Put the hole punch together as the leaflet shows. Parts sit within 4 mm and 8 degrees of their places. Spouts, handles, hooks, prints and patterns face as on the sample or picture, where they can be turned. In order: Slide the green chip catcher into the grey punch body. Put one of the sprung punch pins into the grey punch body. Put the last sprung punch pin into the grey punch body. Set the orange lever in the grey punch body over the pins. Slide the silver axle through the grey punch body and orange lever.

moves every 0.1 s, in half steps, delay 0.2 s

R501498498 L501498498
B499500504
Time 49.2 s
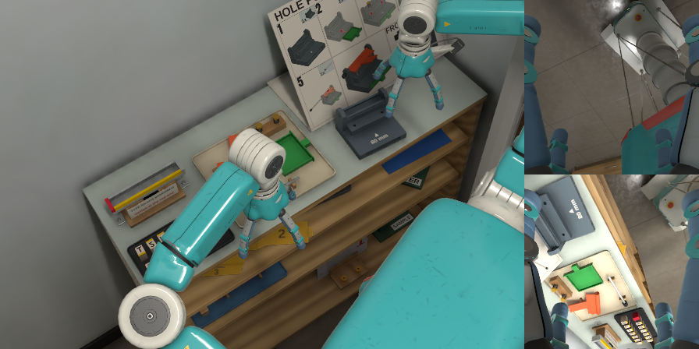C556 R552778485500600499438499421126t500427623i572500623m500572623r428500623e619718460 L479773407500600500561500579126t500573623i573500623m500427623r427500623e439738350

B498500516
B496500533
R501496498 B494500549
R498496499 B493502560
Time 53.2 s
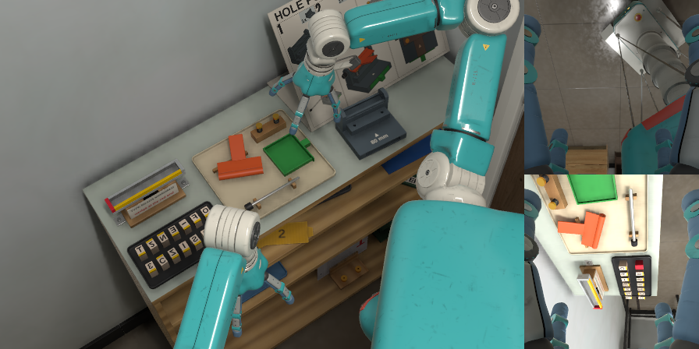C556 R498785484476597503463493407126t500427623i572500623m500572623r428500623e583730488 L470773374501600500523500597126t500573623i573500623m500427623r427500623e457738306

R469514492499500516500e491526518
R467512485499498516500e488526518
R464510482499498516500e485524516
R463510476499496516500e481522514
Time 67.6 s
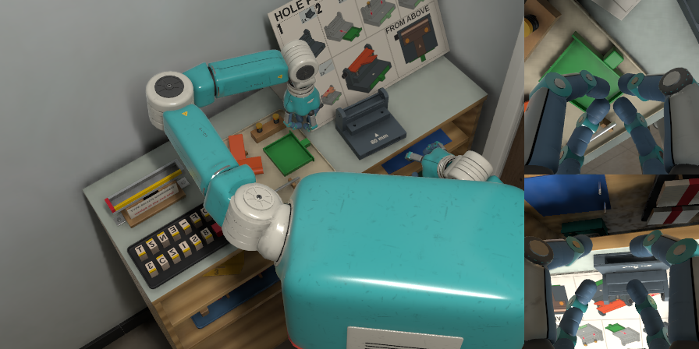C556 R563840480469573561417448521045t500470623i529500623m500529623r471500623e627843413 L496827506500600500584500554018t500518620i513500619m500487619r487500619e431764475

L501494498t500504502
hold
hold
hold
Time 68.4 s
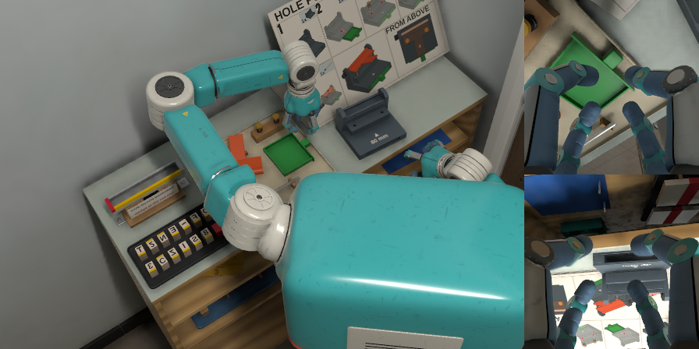C556 R562839481469573561417448520043t500472623i528500623m500528623r472500623e627842414 L496828505500600500584500554033t500523623i523500623m500477623r477500623e432764475

R471456577496480495500t500504500i496500500m500496500r504500500 L502554501
R470454583495478492500t500505500i496500500m500496500r504500500e472444587 L501552498
R470452586494474491500t500504500i496500500m500496500r504500500e470436586 L501540498
R469450585495470492500t500504500i496500500m500496500r504500500 L501526498t500496500i496500500m500504500r504500500
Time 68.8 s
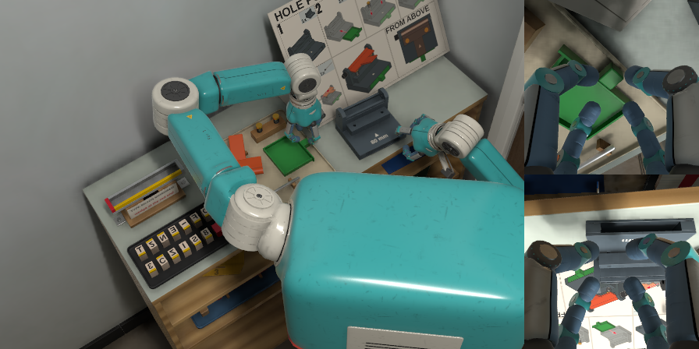C556 R557832496465576555413452512032t500478623i524500623m500524623r476500623e623835429 L497839506500600500584500554033t500523623i523500623m500477623r477500623e433770476

R469452587497472493500t500504500i496500500m500496500r504500500 L501514498i495500500m500505500r505500500
R469454587497474493500t500504500i496500500m500496500r504500500 Lt500496500
R471462581496478495500t500504500i495500500m500495500r504500500 Lt500496500i495500500m500505500r505500500
R474470573499484497500t500504500i495500500m500495500r505500500 L499496497t500496500i495500500m500500499r505500500
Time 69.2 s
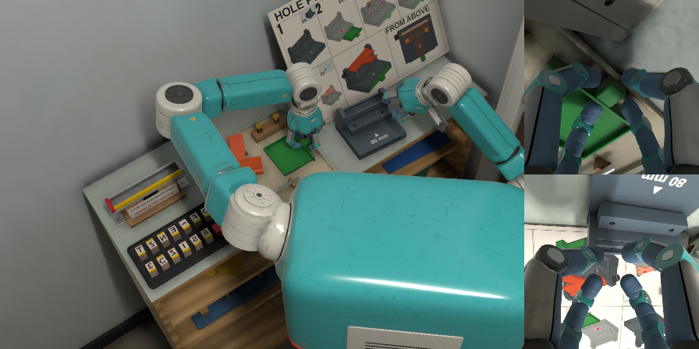C556 R550823515460580544410457495023t500483623i520500623m500519623r481500623e617820447 L497845506500600500584500554027t500520623i520500623m500480623r480500623e434774476

R481488555501490498500t500504500i495500500m500495500r505500500 Lt500496500i495500500m500499500r505500500
R488502533500494500500t500504500i495500500m500495500r505500500 Lt500496500i495500500m500499500r505500500
R495506516t500504500i495500500m500495500r505500500 Lt500496500i495500500r505500500
Ri495500500m500495500r505500500 Lt500499500i499500500m500501500r501500500
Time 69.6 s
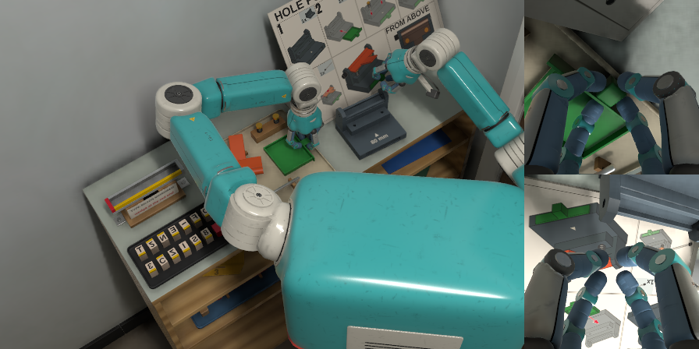C556 R545819529457582538410459485013t500488623i514500623m500514623r485500623e610805457 L497845506500600500584500554022t500516623i515500623m500480623r485500623e434774476

Rt500505497i492500496m500492496r508500496 Lt500493496i487500493m500513494r513500493
Rt500501500i498500500m500498500r503500500 Lt500485491i476500484m500524487r524500484
Rt500505498i493500496m500493496r507500496 Lt500479486i469500476m500530480r531500476
Rt500502500i496500499m500497499r503500499 Li470500477m500529481r530500477
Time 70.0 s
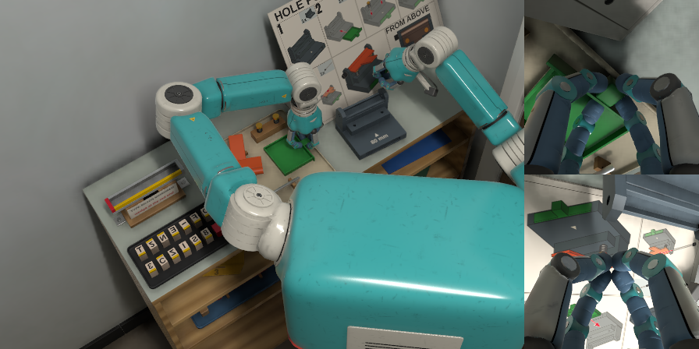C556 R544819530456582538410459485003t500492622i508500622m500508622r491500622e609804458 L497845506500600500584500554018t500513622i513500623m500482622r487500623e434774476

R501502496t500499500i501500500m500501500r499500500 L501488498t500481487i471500478r529500478
R503514492t500499501i501500501m500501501r499500501 L501474498500504500500t500481488m500528482
R504524491499502497500 L509458487502514501500
R503528492 L525446466502528501500
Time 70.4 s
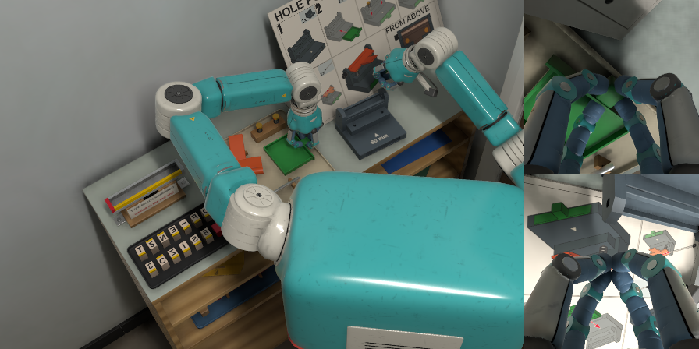C556 R544820530456582538410459485004t500492623i509500623m500509622r491500623e609804458 L497843506500600500584500554017t500512622i512500622m500483622r488500622e434773476

R500524493 L540450445500542500500
R501518496 L554468428500556500500
R499512497 L562486423500566500500
R501512498 L562494426499572502500
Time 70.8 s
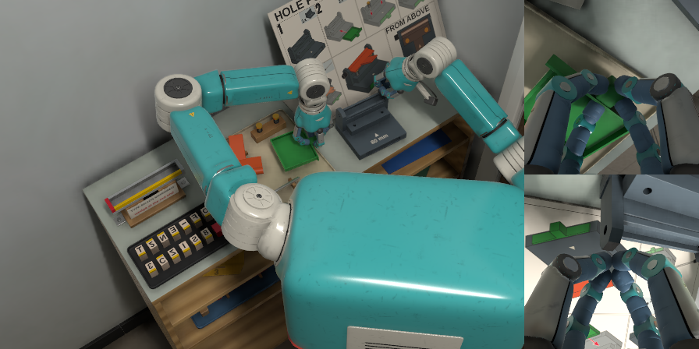C556 R545827528458582538409460486004t500491623i509500623m500509623r491500623e610808456 L505834495500600501597500526017t500512622i512500622m500483622r488500622e436768478

R499508497 L564498434499574502500
Rt500499500 L568500447500574500500
L572500459498574499500
Rt500498501 L578498468498574499500
